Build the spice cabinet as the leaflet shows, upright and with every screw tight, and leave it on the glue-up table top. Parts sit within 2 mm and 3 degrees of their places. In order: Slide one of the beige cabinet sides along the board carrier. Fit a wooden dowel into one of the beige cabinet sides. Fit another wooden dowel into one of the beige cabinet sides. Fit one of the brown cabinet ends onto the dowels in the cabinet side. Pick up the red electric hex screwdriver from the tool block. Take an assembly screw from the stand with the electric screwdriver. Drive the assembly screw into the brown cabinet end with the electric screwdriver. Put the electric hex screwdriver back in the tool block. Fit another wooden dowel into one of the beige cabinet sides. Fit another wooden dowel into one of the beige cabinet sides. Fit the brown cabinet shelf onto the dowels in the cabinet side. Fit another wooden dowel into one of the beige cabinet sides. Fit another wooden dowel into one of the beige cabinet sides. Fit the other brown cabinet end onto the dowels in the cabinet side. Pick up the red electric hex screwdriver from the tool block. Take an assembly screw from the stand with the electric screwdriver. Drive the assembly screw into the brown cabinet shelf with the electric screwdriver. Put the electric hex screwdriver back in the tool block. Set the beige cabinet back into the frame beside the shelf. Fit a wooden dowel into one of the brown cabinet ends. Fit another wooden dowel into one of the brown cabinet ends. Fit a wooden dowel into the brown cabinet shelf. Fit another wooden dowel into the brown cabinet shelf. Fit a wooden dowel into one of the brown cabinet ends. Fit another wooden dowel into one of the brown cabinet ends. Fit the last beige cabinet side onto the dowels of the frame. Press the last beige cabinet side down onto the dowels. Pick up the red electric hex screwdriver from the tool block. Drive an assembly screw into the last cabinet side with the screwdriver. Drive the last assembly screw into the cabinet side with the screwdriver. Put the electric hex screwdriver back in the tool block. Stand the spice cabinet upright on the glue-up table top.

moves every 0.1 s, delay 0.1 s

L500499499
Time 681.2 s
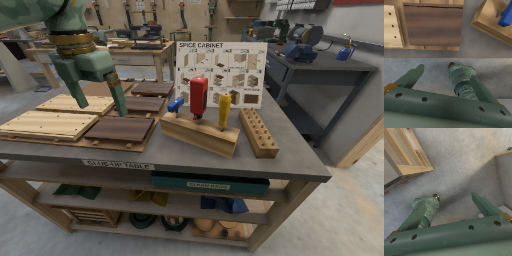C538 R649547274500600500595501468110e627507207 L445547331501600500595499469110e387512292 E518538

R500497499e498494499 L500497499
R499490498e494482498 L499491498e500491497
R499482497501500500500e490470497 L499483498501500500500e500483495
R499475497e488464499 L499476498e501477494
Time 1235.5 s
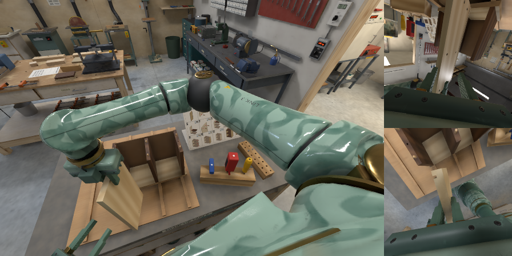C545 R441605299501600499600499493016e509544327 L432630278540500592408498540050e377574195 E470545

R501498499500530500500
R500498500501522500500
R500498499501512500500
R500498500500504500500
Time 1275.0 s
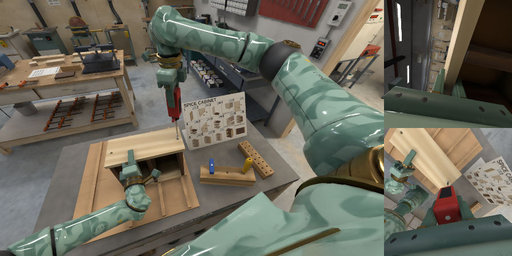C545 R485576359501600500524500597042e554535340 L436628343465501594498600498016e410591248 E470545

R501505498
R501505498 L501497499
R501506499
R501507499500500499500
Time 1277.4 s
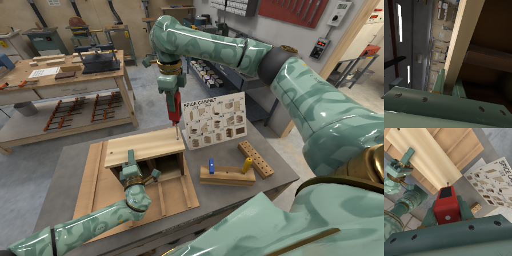C545 R485580359501600501521499598042e554537340 L436628343465500594498600499016e410591248 E470545

R501507499
R501507499
R502507499
R502507499
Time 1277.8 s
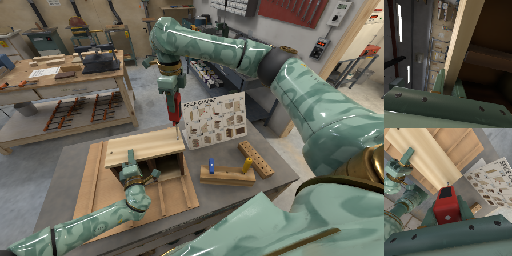C545 R485581359501600501521499598042e554537340 L436628343465500594498600499016e410591248 E470545

R501507499
R501507499
R501507499
R502507499
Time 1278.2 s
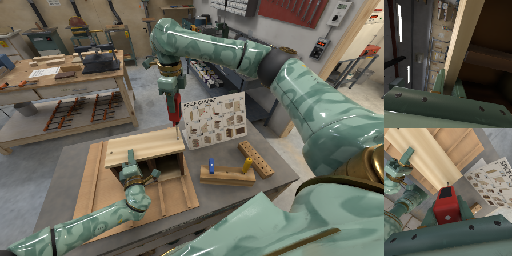C545 R485581359501600501521499598042e554538340 L436628343465500594498600499016e410591248 E470545

R502507499
R502507499
R501508499
hold
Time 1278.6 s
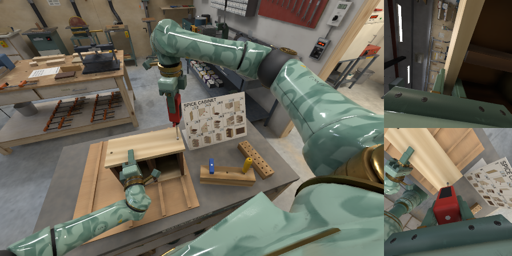C545 R485582359501600501521499598042e554538340 L436628343465500594498600499016e410591248 E470545

hold
R502507499
R502507499
R502508499
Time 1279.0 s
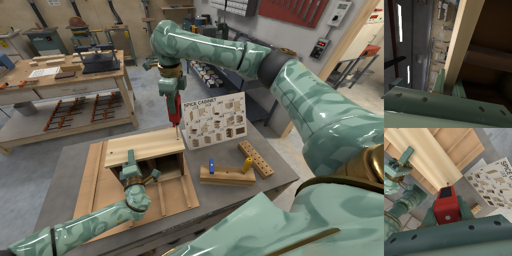C545 R485582359501600501520499598042e555538340 L436628343465500594498600499016e410591248 E470545

hold
hold
R501507499
hold
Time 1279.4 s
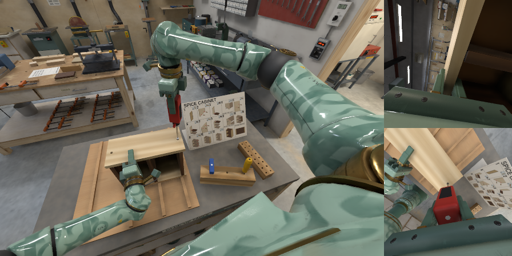C545 R485583359501600501520499598042e555539340 L436628343465500594498600499016e410591248 E470545

hold
hold
hold
hold
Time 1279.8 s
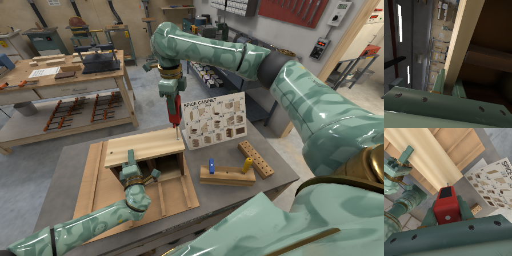C545 R485583359501600501520499598042e555539340 L436628343466500594498600499016e410591248 E470545

hold
R502505499
R502506499
R502507499
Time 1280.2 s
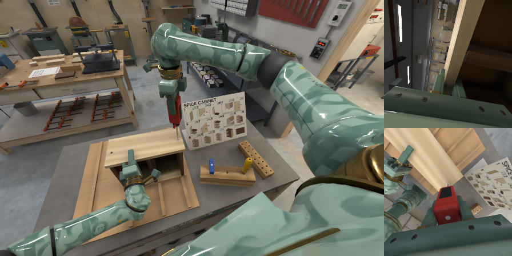C545 R485584359501600500520499598042e555539340 L436628343466500594498600499016e410591248 E470545

hold
R501507499
R501507499
R501507499
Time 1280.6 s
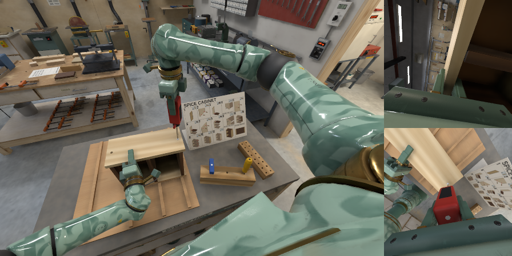C545 R485584359501600500520499598042e555540340 L436628343466500594498600499016e410591248 E470545

R502507499
R502507499
R502508499
hold
